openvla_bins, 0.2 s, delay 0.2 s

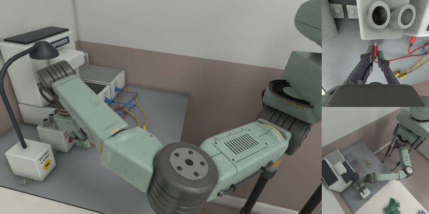R -244 103 660, -2 69 72, 23 -70 67, 10. Base. Camera 503, 8 -84 -53

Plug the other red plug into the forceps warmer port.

122 127 129 130 126 127 0 128 128 128
